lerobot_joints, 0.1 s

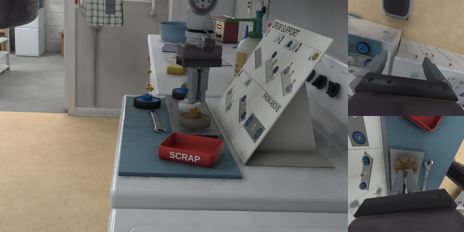R joints 12 59 14 66 0 40 -114, 552 -296 96, 0 0 -100, -98 -20 0, 12. L joints -1 9 18 123 0 30 1, 356 184 252, 0 0 -100, 0 100 0, 94. Torso joints 902. Base. Camera 325 -1400 370, 15 95 -28, 99 -14 6
{"right_j1.pos": 12.2, "right_j2.pos": 59.0, "right_j3.pos": 13.9, "right_j4.pos": 66.4, "right_j5.pos": -0.3, "right_j6.pos": 40.3, "right_j7.pos": -113.7, "right_grip.pos": 13, "left_j1.pos": -0.7, "left_j2.pos": 8.7, "left_j3.pos": 17.7, "left_j4.pos": 123.3, "left_j5.pos": 0.2, "left_j6.pos": 29.9, "left_j7.pos": 0.5, "left_grip.pos": 100, "t1.pos": 902.0, "forward.pos": 0.0, "left.pos": 0.0, "turn_left.pos": 0.0}

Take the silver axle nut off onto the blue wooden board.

{"right_j1.pos": 14.0, "right_j2.pos": 55.8, "right_j3.pos": 16.4, "right_j4.pos": 70.6, "right_j5.pos": -0.3, "right_j6.pos": 37.0, "right_j7.pos": -99.0, "right_grip.pos": 0, "left_j1.pos": -0.8, "left_j2.pos": 8.6, "left_j3.pos": 17.7, "left_j4.pos": 123.4, "left_j5.pos": 0.2, "left_j6.pos": 29.9, "left_j7.pos": 0.6, "left_grip.pos": 100, "t1.pos": 902.1, "forward.pos": 0.1, "left.pos": 0.0, "turn_left.pos": 0.0}
